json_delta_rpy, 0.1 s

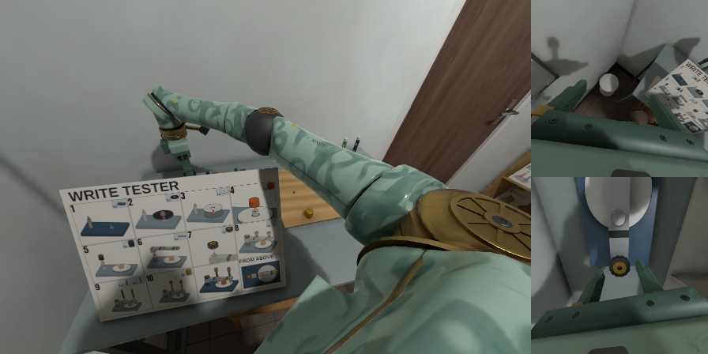R 639 -184 137, 0 -1 -100, -95 31 0, 55. L 321 391 409, 68 -9 -73, -8 -100 5, 110. Base. Head -43 41. Camera 123 -57 500, 56 -52 -65, -68 -73 0

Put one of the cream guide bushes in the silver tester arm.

{"right": {"position": {"x": -12.3, "y": -15.0, "z": 2.6}, "rotation": {"roll": -1.0, "pitch": -0.4, "yaw": 1.8}}}
